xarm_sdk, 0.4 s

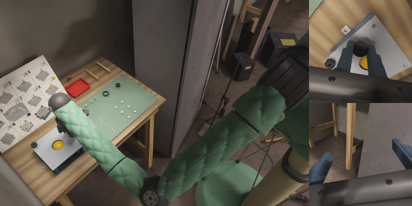R 243 -120 693, 80 58 -14, 59 -73 34, 110. L 674 710 986, 0 -1 -100, -64 76 0, 25. Base. Camera -17 894 1983, 44 -45 -78, -69 -72 3
right.set_servo_cartesian([243.0, -119.9, 693.0, 112.8, -68.2, 104.8])
right.set_gripper_position(850)
left.set_servo_cartesian([673.6, 710.5, 985.8, -179.8, -0.3, -139.8])
left.set_gripper_position(193)
base.move(0.0, 0.0, 0.0)

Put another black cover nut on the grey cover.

right.set_servo_cartesian([242.8, -119.6, 693.1, 112.9, -68.2, 104.7])
left.set_servo_cartesian([646.4, 795.9, 978.3, -180.0, 0.0, -111.2])
left.set_gripper_position(0)
